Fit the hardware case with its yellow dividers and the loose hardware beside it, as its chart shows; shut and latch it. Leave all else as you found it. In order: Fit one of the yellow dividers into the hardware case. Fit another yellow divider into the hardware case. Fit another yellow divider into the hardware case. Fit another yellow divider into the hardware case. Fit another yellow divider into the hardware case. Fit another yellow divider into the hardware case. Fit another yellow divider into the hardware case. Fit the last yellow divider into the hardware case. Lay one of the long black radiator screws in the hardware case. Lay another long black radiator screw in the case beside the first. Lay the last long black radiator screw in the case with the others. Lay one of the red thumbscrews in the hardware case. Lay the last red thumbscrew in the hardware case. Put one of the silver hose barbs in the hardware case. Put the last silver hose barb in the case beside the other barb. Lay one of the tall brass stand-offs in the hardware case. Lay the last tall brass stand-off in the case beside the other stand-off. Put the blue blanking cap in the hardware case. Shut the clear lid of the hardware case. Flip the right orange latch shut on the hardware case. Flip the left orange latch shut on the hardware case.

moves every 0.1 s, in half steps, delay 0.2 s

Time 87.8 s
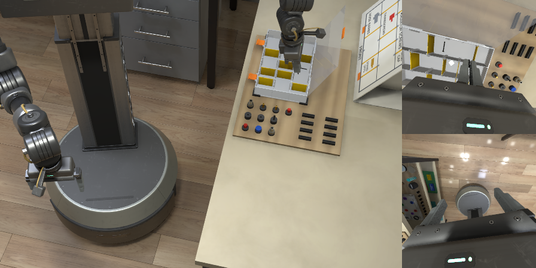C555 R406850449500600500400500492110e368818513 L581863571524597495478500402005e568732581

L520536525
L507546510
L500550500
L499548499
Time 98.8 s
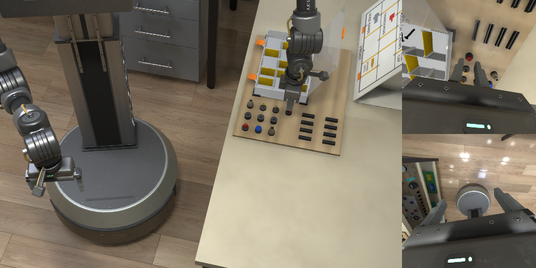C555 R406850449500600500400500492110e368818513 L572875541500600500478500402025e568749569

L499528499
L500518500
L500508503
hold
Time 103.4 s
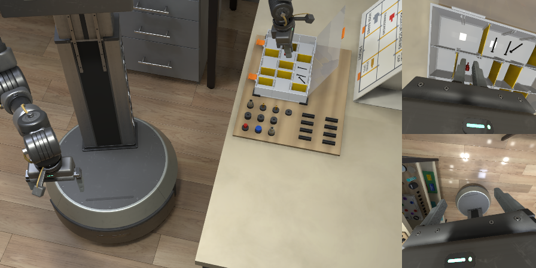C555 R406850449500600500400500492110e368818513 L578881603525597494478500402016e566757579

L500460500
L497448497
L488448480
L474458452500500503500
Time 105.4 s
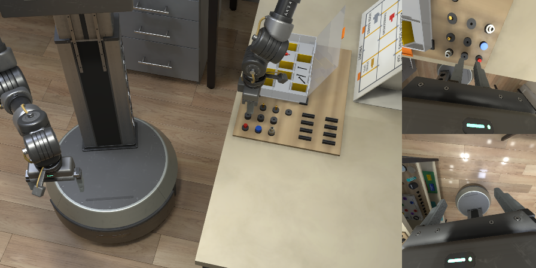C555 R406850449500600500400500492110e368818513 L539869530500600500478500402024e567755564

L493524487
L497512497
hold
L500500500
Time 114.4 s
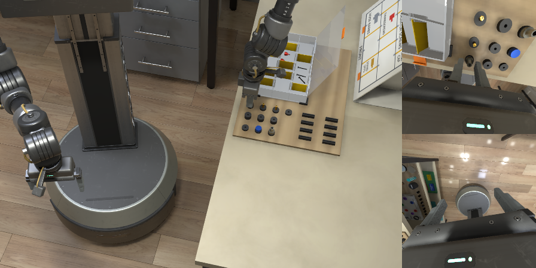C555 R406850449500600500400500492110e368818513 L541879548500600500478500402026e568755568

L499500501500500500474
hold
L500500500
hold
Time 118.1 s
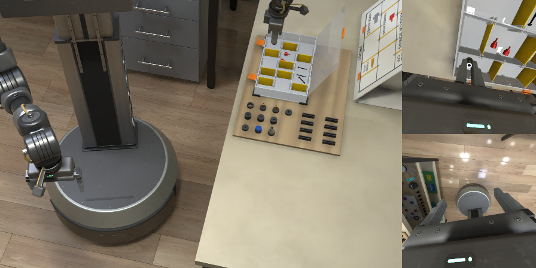C555 R406850449500600500400500492110e368818513 L565879617500600500478500402014e566758582

hold
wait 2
L499492501
L499478501
L499464499
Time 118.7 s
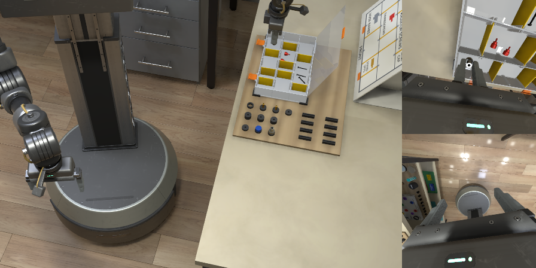C555 R406850449500600500400500492110e368818513 L565879617500600500478500402015e566758582

L498452493
L497452472
L496462443
L493476415500500500503
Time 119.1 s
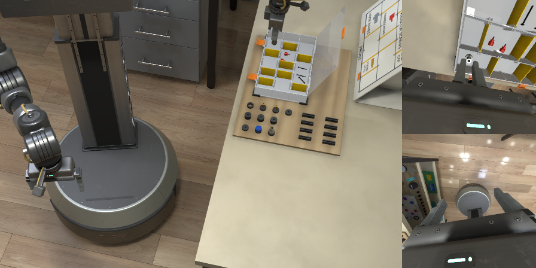C555 R406850449500600500400500492110e368818513 L565873617500600500478500402015e567752581

L492488397
L489496388500500500504
L489500386
L490500387
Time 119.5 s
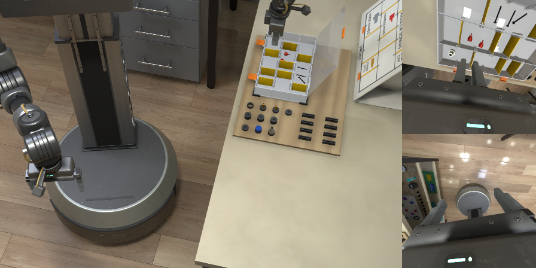C555 R406850449500600500400500492110e368818513 L564867602501600500478500402019e569739579

L489498388
L489498386
L489500386501500501503
L490500387
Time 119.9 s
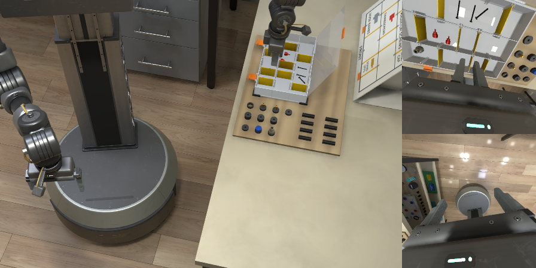C555 R406850449500600500400500492110e368818513 L562867579501600500478500402019e569735578

L489500386500500500500
L490500387
L491500388
L490502390500500500504
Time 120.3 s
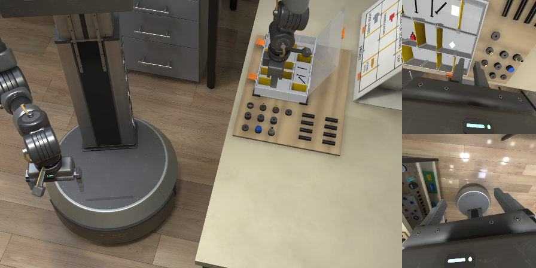C555 R406850449500600500400500492110e368818513 L560867556500600500478500402022e569738575

L489504394
L490510407
L492518419
L494526444
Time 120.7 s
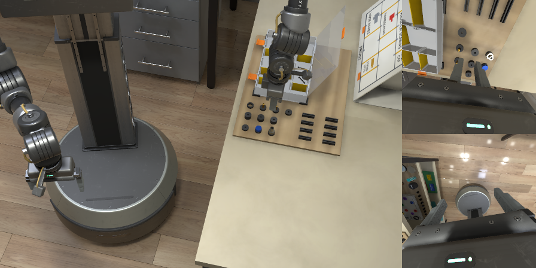C555 R406850449500600500400500492110e368818513 L558868532500600500478500402026e568750567

L497530466
L498524484
L499512496
hold
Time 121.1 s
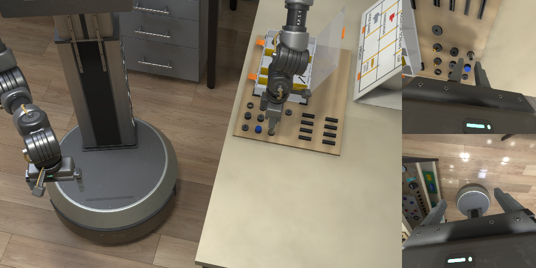C555 R406850449500600500400500492110e368818513 L557872522500600500478500402026e567757563

hold
hold
L500506500
L500512500
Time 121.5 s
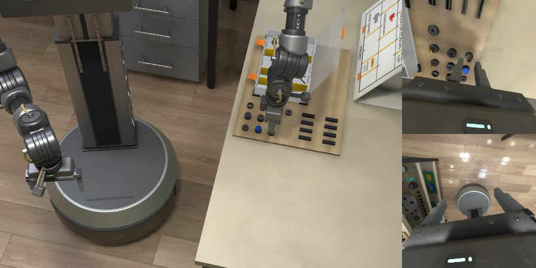C555 R406850449500600500400500492110e368818513 L557874521500600500478500402026e567758562

L500520500
L500524500
L500522500
L499516501e498506490
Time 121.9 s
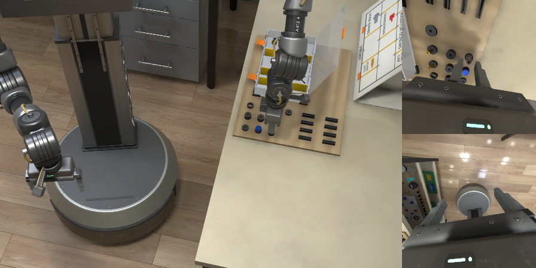C555 R406850449500600500400500492110e368818513 L557877521500600500478500402026e566761561

L500508500
hold
hold
L499500501500500500474
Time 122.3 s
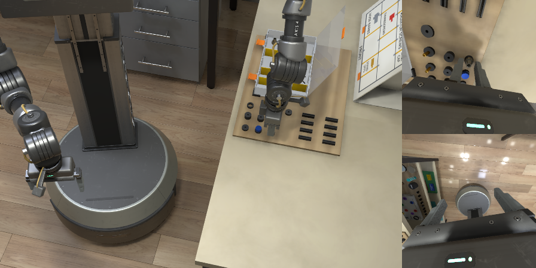C555 R406850449500600500400500492110e368819513 L557880521500600500478500402026e566762560

hold
hold
L500498500
hold
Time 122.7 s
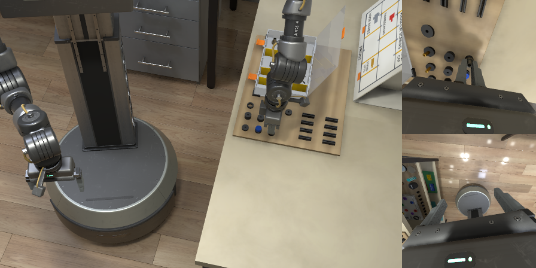C555 R406850449500600500400500492110e368818513 L557880521500600500478500402011e566762560

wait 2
L500484500
L500466503
L502444513
L500430528
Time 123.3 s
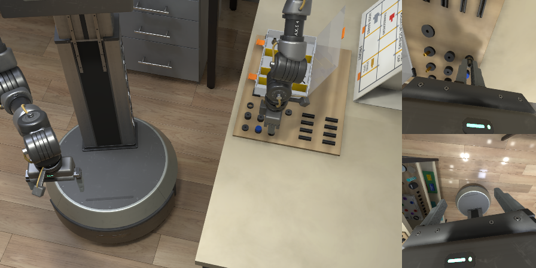C555 R406850449500600500400500492110e368819513 L557879521500600500478500402010e566761560

L504436557
L505452583
L507476605
L507490613
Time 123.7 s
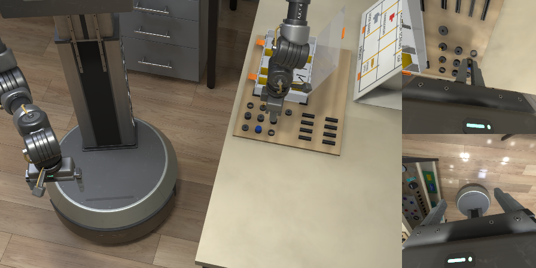C555 R406850449500600500400500492110e368819513 L557866529501600500478500402010e569747569

L509498617
L509500617
L510500619
L509500620
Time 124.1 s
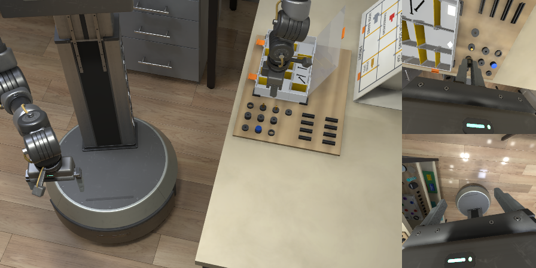C555 R406850449500600500400500492110e368819513 L559864549500600500478500402010e569738575

L509498620
L509498617
L509498617
L509500617
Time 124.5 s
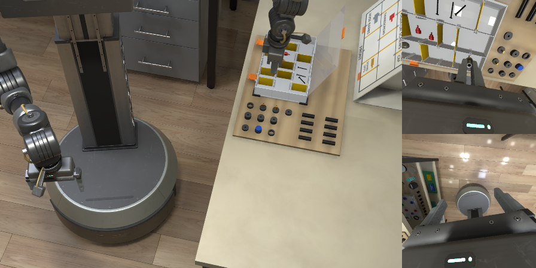C555 R406850449500600500400500492110e368818513 L561864575500600500478500402010e568731579

L509502612
L508506600
L505514581
L504522559
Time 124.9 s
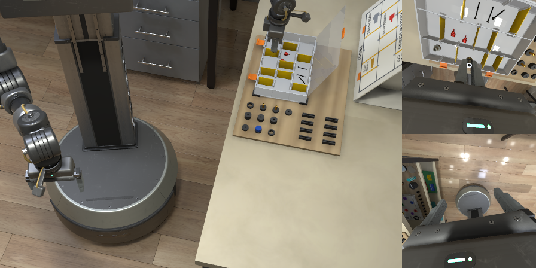C555 R406850449500600500400500492110e368819513 L563864598500600500478500402010e569735579

L502534535
L500544514
L500552503
L499550499
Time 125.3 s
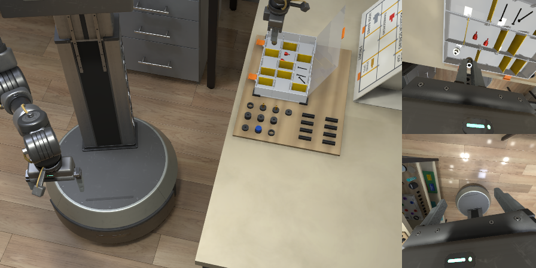C555 R406850449500600500400500492110e368818513 L563868609500600500478500402010e568743580

L499538499
L500524500
L500512500
hold
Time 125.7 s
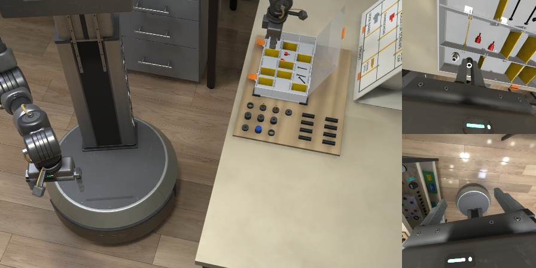C555 R406850449500600500400500492110e368818513 L563878609500600500478500402010e567753580

L500500500
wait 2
L500498500500500500510
L500498500500500500505
hold
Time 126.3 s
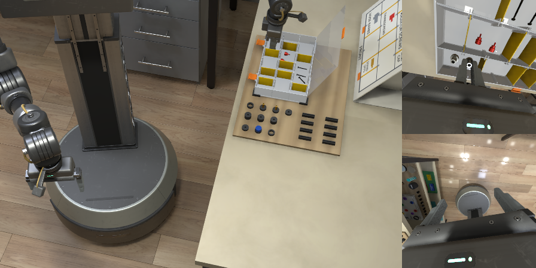C555 R406850449500600500400500492110e368819513 L563879609500600500478500402010e567754580

hold
hold
hold
L499492501
L499478501
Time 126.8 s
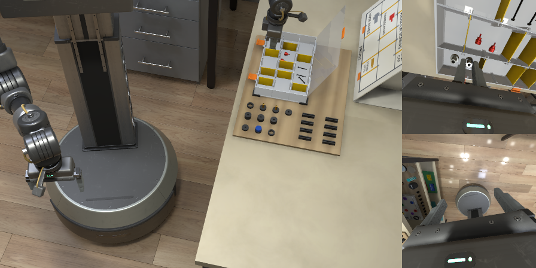C555 R406850449500600500400500492110e368819513 L563879609500600500478500402015e567754580

L499464499
L497454492
L495454470
L488462441
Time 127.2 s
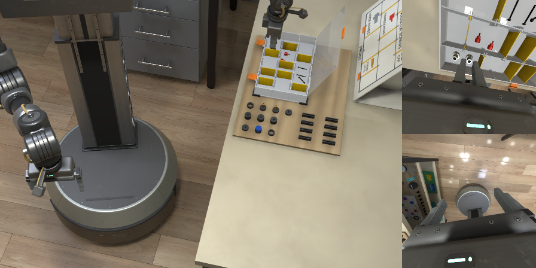C555 R406850449500600500400500492110e368819513 L563874609500600500478500402015e568750580

L482476413
L480488397
L479496387500500500503
L479500384
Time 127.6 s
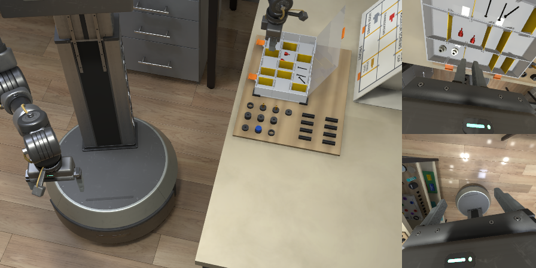C555 R406850449500600500400500492110e368819513 L561867596500600500478500402015e569739579

L479500387
L479500387
L477500389
L479502390
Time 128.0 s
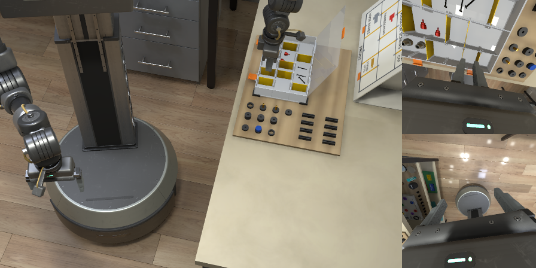C555 R406850449500600500400500492110e368819513 L556867570501600500478500402018e569736577

L479510401
L485518418
L488526444
L494530466
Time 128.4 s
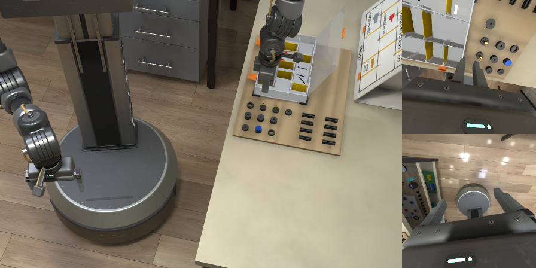C555 R406850449500600500400500492110e368819513 L552869551500600500478500402018e569743573

L496526485
hold
hold
hold
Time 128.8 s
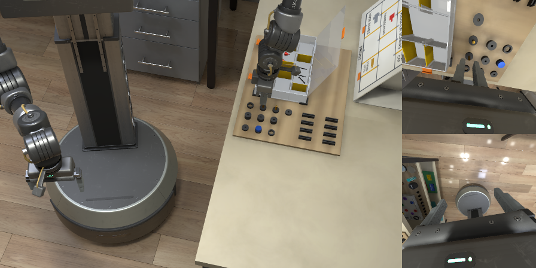C555 R406850449500600500400500492110e368819513 L551874546500600500478500402018e568749571

L500506500
L501516501
L501526501
L501530501
L500524500
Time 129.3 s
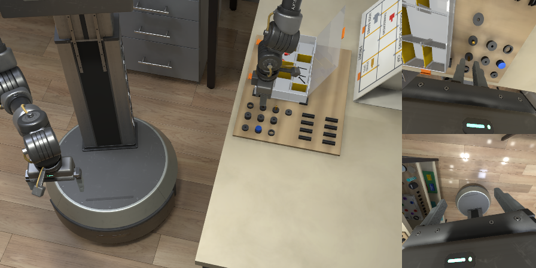C555 R406850449500600500400500492110e368819513 L552876546500600500478500402018e568751570

L499516501
L499508501
hold
hold
